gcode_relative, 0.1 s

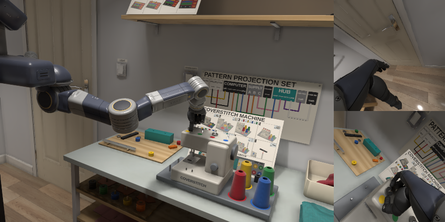R 388 -665 223, -1 0 -100, 99 16 -1, 18, tips 17 24 107, 18 68 108, 7 45 64, -10 43 56, -22 42 51. L 488 270 251, 0 0 -100, -86 -50 0, 96, tips 15 12 123, 21 -106 124, 4 -106 125, -13 -107 122, -28 -104 102. Base. Camera -645 -904 579, 91 32 -25, 34 -94 6

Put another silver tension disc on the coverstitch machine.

T1 G91 G1 X0.0 Y0.0 Z0.0 A0.0 B0.0 C0.0 S22.3
T1 M100 (middle) 0.0 -1.2 0.5
T1 M100 (ring) 0.0 0.7 3.3
T1 M100 (little) -0.1 0.8 2.1
